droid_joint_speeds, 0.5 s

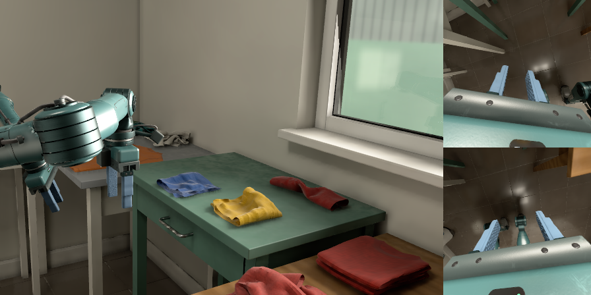R joints 109 42 -101 102 -76 89 58, 456 -179 930, 0 0 -100, 0 -100 0, 70. L joints 98 45 -111 129 61 -78 59, 408 163 809, 37 7 -92, -47 -85 -25, 35. Torso joints 285. Base. Camera 82 -1105 1291, 55 80 -24, 83 -56 4

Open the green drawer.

[0.00, 0.00, 0.00, 0.00, 0.00, 0.00, 0.00, 0.36, -0.10, -0.25, -0.12, -0.22, -0.58, 0.16, -0.29, 0.68, 0.000, 0.000, 0.000, 0.000]
